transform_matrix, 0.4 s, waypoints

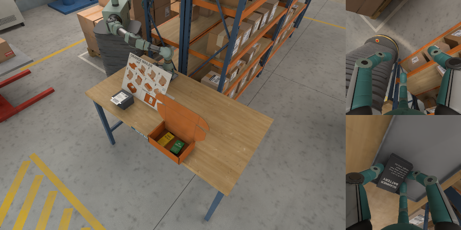R 573 -532 819, 0 0 -100, 48 88 0, 44, tips 0 -55 147, 14 8 147, -16 9 147. L 221 433 978, 1 0 -100, 64 77 0, 77, tips 0 66 146, 32 -18 146, -32 -19 146. Base. Camera 748 -1915 1952, -6 64 -76, 99 11 1
right matrix: -0.879 0.478 0.001 0.573 0.478 0.879 -0.002 -0.532 -0.002 -0.001 -1.000 0.819; gripper: 0.044; thumb: 0.000 -0.055 0.147; index: 0.014 0.008 0.147; middle: -0.016 0.009 0.147
left matrix: -0.766 0.643 0.005 0.221 0.643 0.766 0.000 0.433 -0.004 0.003 -1.000 0.978; gripper: 0.077; thumb: 0.000 0.066 0.146; index: 0.032 -0.018 0.146; middle: -0.032 -0.019 0.146
base: 0.000 0.000 0.000

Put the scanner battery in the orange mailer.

right matrix: -0.879 0.478 0.001 0.573 0.478 0.879 -0.002 -0.533 -0.002 -0.002 -1.000 0.819; gripper: 0.037; index: 0.012 0.007 0.147; middle: -0.008 0.005 0.147
left matrix: -0.770 0.638 -0.002 0.221 0.638 0.770 -0.001 0.433 0.001 -0.002 -1.000 0.978; middle: -0.033 -0.019 0.146
